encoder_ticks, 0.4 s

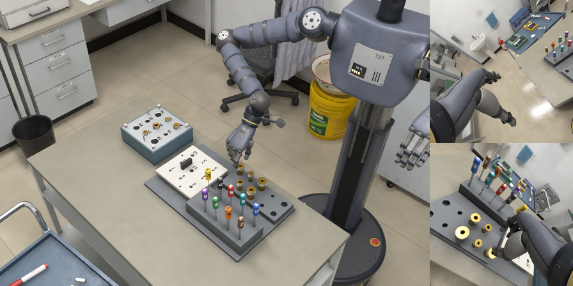R joints 39 64 -68 125 22 -67 72, 453 -250 981, 1 -1 -100, 100 -5 1, 25, tips 15 19 124, 15 75 126, 6 43 74, -10 40 66, -21 39 59. L joints 109 68 -75 121 88 -88 44, 458 255 1341, 0 0 -100, -98 19 0, 96, tips 15 12 123, 21 -106 124, 4 -106 125, -13 -107 122, -28 -104 102. Torso joints 851. Base. Camera 1413 362 2143, -58 -44 -69, -60 80 0
2489,2775,1271,3475,2300,1284,2868,25,15,19,124,15,75,126,6,43,74,-10,40,66,-21,39,59,3291,2823,1200,3430,3054,1052,2544,96,15,12,123,21,-106,124,4,-106,125,-13,-107,122,-28,-104,102,851,0,0,2048

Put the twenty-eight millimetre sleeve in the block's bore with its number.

2494,2662,1227,3467,2257,1258,2822,25,15,19,124,15,75,125,6,43,74,-10,40,66,-21,39,59,3292,2822,1200,3430,3055,1052,2544,96,15,12,123,21,-106,124,4,-106,125,-13,-107,122,-28,-104,102,851,0,0,2048
